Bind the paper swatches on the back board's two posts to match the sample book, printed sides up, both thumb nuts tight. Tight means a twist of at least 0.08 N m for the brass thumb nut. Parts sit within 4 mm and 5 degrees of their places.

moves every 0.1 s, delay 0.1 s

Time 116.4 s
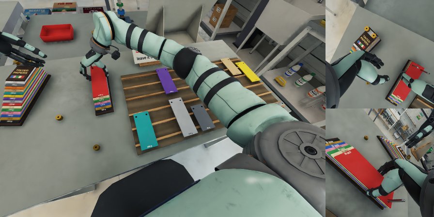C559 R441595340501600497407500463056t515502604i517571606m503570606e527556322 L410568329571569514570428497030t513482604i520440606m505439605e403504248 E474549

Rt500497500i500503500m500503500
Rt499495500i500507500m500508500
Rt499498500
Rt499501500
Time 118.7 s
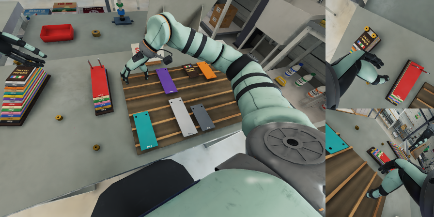C559 R486589333499600500406499466067t513499604i518578606m503579606e576559324 L410568329571569514570428497030t513482604i520440606m505439605e402504248 E474549

R543501472
R543500472
R543501472499501500500
R543502472
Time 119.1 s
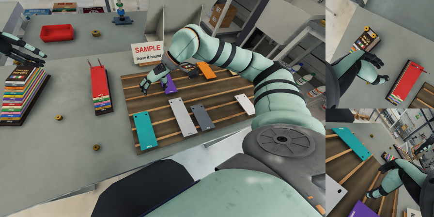C559 R507590319499600501406500466067t513499604i518578606m503579606e602555312 L410568329571569514570428497030t513482604i520440606m505439605e402504248 E474549

R541504473
R537507476
R529507480
R520506486
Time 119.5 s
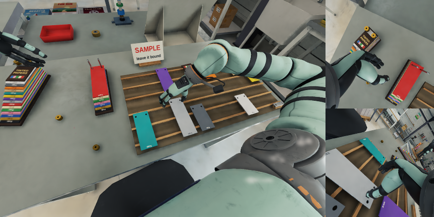C559 R522593310499600500406499467067t513499604i518579606m503579606e614547301 L410568329571569514570428497030t513482604i520440606m505439605e402504248 E474549

R512505492
R505502496500500499500
hold
hold
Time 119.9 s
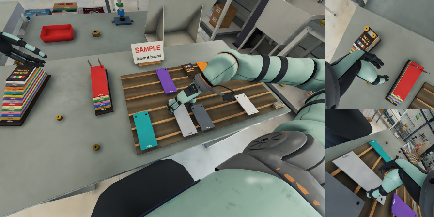C559 R528595306500600500406500467067t513499604i518579606m503579606e619540296 L410568329571569514570428497030t513482604i520440606m505439605e402504249 E474549

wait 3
R500498499
hold
hold
R500498498
hold
hold
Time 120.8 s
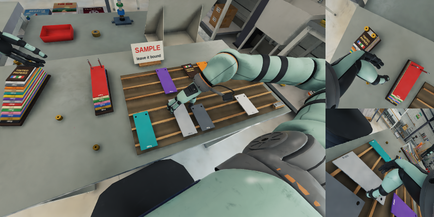C559 R528595306500600500406500467067t513499604i518579606m503579606e618540296 L410568329571569514570428497030t513482604i520440606m505439605e402504248 E474549

R500504499
R500508499
R501509499
R501507499
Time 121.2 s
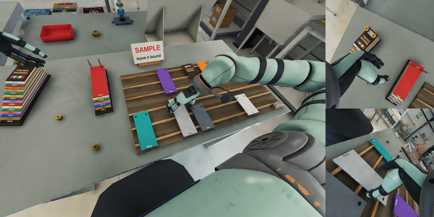C559 R528598306500600500406500467067t513499604i518579606m503579606e618543296 L410568329571569514570428497030t513482604i520440606m505439605e402504248 E474549

R500503499
R500500499
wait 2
Rt501509501i500496500m501494500
Rt501512500i500493500m501490499
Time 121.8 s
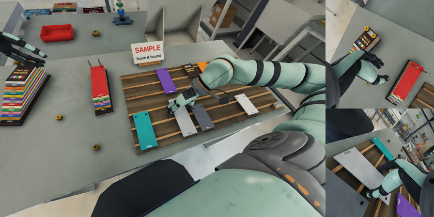C559 R528600306500600500406500467067t513499604i518578606m503579606e618544296 L410568329571569514570428497030t513482604i520440606m505439605e402504248 E474549

Rt501510500i500493500
Rt501507500i500494500m500492500
Rt501510500i500492500m499492500
Ri501490500
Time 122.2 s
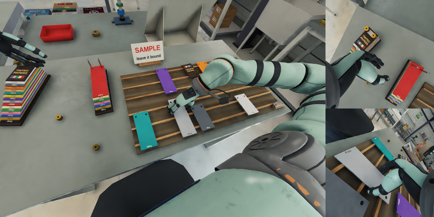C559 R528600306500600500406500467055t514506605i517573606m504572605e618544296 L410568329571569514570428497030t513482604i520440606m505439605e402504248 E474549

Rt500511499i501490499
Ri501490499
Ri500490499m500495499
Ri499490499m500496499
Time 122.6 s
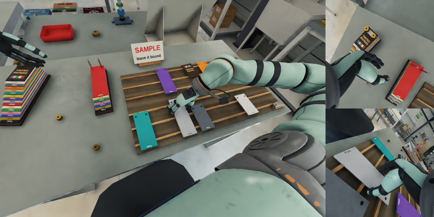C559 R528600306500600500406500467054t515504604i518569605m503570606e618544296 L410568329571569514570428497030t513482604i520440606m505439605e402504248 E474549

hold
hold
R500491499
R499484499
R496476500
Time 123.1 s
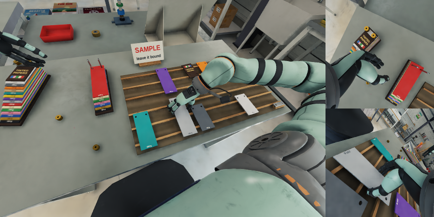C559 R528596306500600500406500467054t515503604i518569605m503570605e618542296 L410568329571569514570428497030t513482604i520440606m505439605e402504248 E474549

R490470503499500500500
R477474509
R463482515
R454488518
